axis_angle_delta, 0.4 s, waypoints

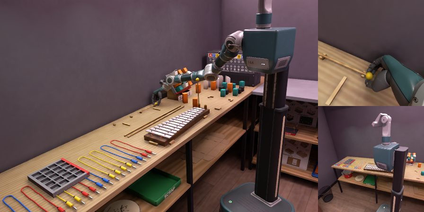R 273 -766 18, 33 12 -94, 33 -94 -1, 21, tips 15 28 124, 24 65 126, 6 64 126, -10 40 66, -21 39 59. Base. Camera 1218 858 670, -48 -81 -34, -85 53 -6

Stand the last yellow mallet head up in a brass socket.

position: 0.0 0.0 0.0; rotation: 0.99 0.02 0.15 0.1; gripper: 0.3; thumb: 0.0 0.5 -0.1; index: -0.1 -0.4 -0.1; middle: 0.0 -0.5 -0.1; ring: 0.0 0.0 0.0; little: 0.0 0.0 0.0
base: 0.0 0.0 0.0
